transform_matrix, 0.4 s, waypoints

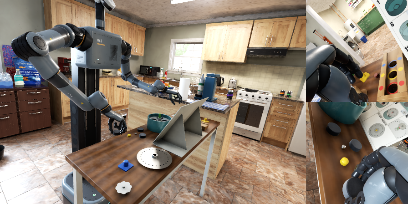R 363 -126 54, 1 0 -100, 74 67 0, 37, tips 17 20 124, 26 73 125, 6 73 125, -13 41 58. L 474 457 157, 37 21 -90, -85 -32 -42, 29, tips 17 -24 124, 26 -70 125, 6 -69 124, -13 -40 66. Camera 955 -721 451, -51 83 -24, 84 54 9
right matrix: -0.668 0.744 0.008 0.363 0.744 0.668 -0.002 -0.126 -0.006 0.005 -1.000 0.054; gripper: 0.037; thumb: 0.017 0.020 0.124; index: 0.026 0.073 0.125; middle: 0.006 0.073 0.125; ring: -0.013 0.041 0.058
left matrix: 0.375 -0.850 0.370 0.474 -0.925 -0.316 0.212 0.457 -0.063 -0.422 -0.905 0.157; gripper: 0.029; thumb: 0.017 -0.024 0.124; index: 0.026 -0.070 0.125; middle: 0.006 -0.069 0.124; ring: -0.013 -0.040 0.066

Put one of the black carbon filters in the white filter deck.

right matrix: -0.790 0.613 0.002 0.398 0.613 0.790 -0.001 -0.050 -0.002 0.001 -1.000 0.107; gripper: 0.022; thumb: 0.018 0.036 0.120; index: 0.025 0.063 0.123; middle: 0.006 0.064 0.122; ring: -0.013 0.041 0.057
left matrix: 0.375 -0.850 0.370 0.475 -0.925 -0.316 0.211 0.457 -0.063 -0.421 -0.905 0.157; gripper: 0.030; thumb: 0.017 -0.023 0.124; ring: -0.013 -0.040 0.067
